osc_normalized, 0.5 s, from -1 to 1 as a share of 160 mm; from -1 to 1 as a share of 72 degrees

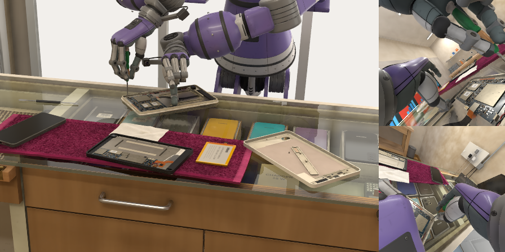R 590 -242 65, 10 -6 -99, 69 -71 12, 3, tips 14 37 125, 24 54 125, 7 56 126, -11 43 56. L 645 -115 46, 72 25 -64, -65 -8 -76, 46, tips 14 -5 122, 15 -90 124, 7 -44 74, -10 -40 66. Camera 1964 187 538, -90 -18 -39, -20 98 2

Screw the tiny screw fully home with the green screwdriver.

[-0.001, -0.003, 0.000, 0.000, 0.000, 0.000, 0.86, -0.019, -0.083, 0.020, 0.008, 0.041, 0.010, 0.003, 0.052, 0.019, 0.000, 0.000, 0.000, -0.001, -0.003, 0.000, 0.000, 0.000, 0.000, 0.07, -0.008, -0.020, 0.001, 0.000, 0.000, 0.000, 0.000, 0.000, 0.000, 0.000, 0.000, 0.000]
